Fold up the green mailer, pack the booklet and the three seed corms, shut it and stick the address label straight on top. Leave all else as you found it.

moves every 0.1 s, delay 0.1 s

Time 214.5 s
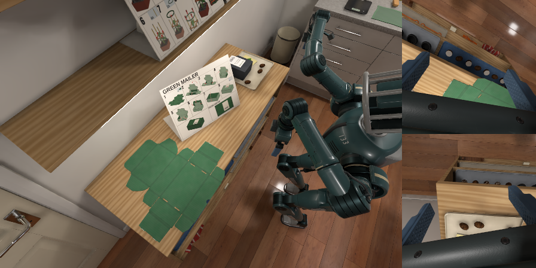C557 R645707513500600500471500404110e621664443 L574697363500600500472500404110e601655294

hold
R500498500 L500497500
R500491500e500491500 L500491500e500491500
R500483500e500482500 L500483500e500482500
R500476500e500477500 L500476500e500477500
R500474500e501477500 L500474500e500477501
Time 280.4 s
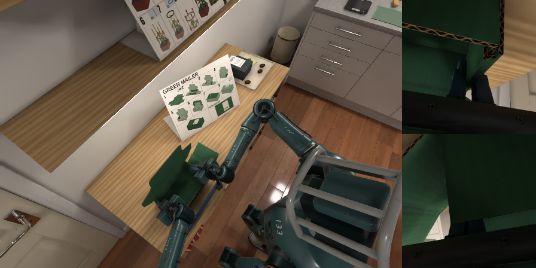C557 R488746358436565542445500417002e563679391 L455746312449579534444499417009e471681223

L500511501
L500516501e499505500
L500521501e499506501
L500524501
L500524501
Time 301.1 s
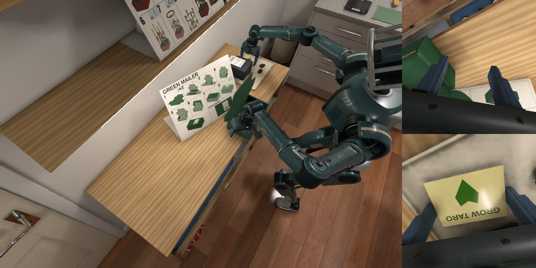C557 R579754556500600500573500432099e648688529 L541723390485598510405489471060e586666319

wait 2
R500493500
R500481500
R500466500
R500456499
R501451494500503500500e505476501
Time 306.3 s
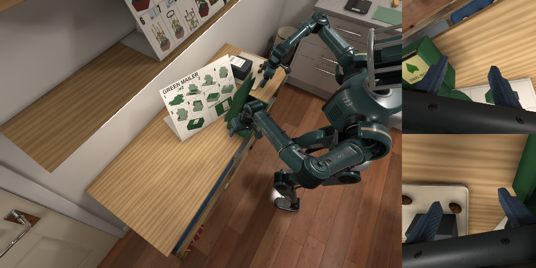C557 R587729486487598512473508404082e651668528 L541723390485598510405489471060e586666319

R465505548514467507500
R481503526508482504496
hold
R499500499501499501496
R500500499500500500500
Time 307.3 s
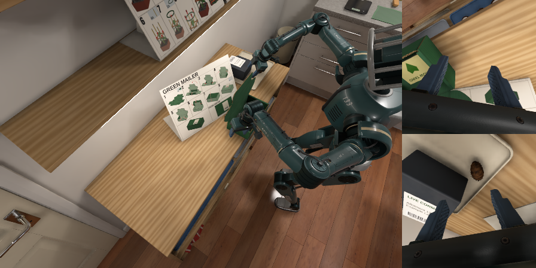C557 R573731505472594519516525404062e654670530 L541723390485598510405489471060e586665319

hold
R500500500500500500496
hold
R500500500500500500496
hold
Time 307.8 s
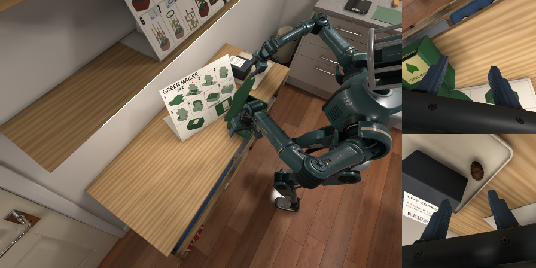C557 R573731505472594519516525404054e654670530 L541723390485598510405489471060e586665319

R500500500500500500496
hold
R500501500499501500497
R500514500494504494500
R501533500488508485500
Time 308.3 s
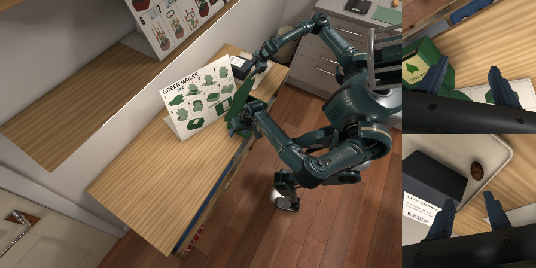C557 R573732505472594519516524404043e654671530 L541723390485598510405489471060e586665319

R501547500488507485500
R501550500494503493497e488520496
R501537500e496513499
R501518500500500501497
hold
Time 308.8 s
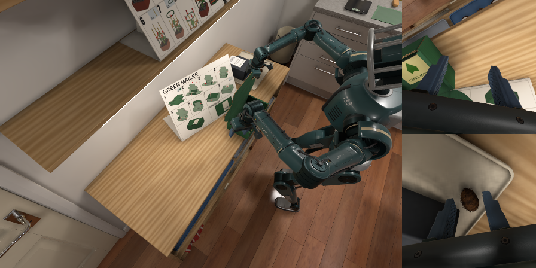C557 R574752505489599508511509401040e648679528 L541723390485598510405489471060e586666319

R500500501500500500497
hold
R500499500500500500497
hold
R500499500500500500497
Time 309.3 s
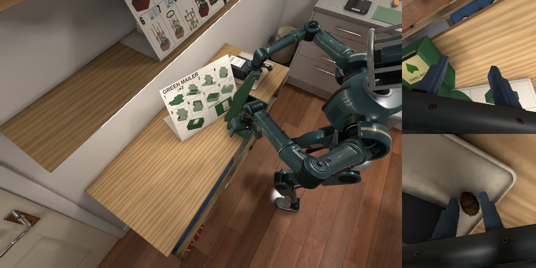C557 R574753505488599508511509401031e648680528 L541723390485598510405489471060e586666319

hold
R499500500500500500497
hold
R500500500500500500497
R501494500
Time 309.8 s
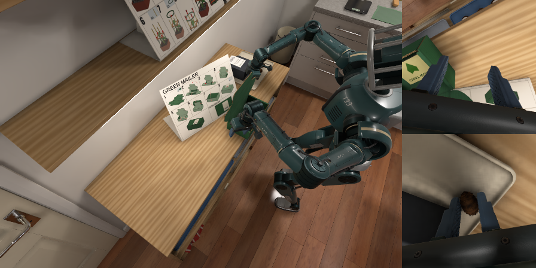C557 R574753505488599508510509401025e648680528 L541723390485598510405489471060e586666319

R501485500500500500497
R500470500
R500458499500500500497
R503451495500503500500e505478499
R507452490499507500500e505476498
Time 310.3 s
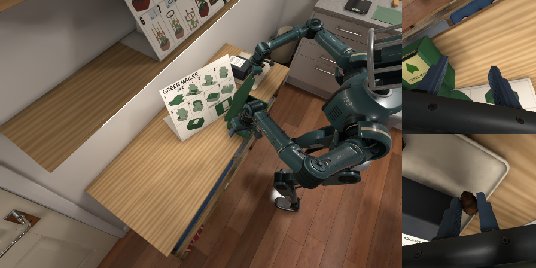C557 R574741505488599508511509401023e649675529 L541723390485598510405489471060e586666319

R518466475498516501500
R530485458497526502500
R537498447496532502500
R537501445495533503500
R527502444495529502500e487490489
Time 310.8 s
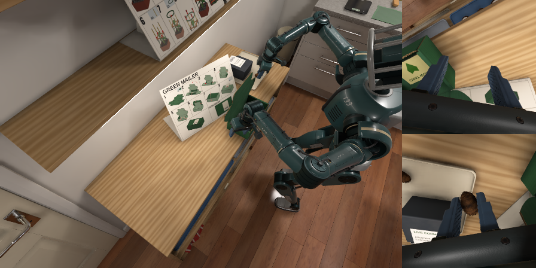C557 R585727489488599509477506403023e652667529 L541723390485598510405489471060e586666319

R514502444496524502500e476486480
R495503444498516501500
R478504444499507500500
R467504443499502500500
R463504443
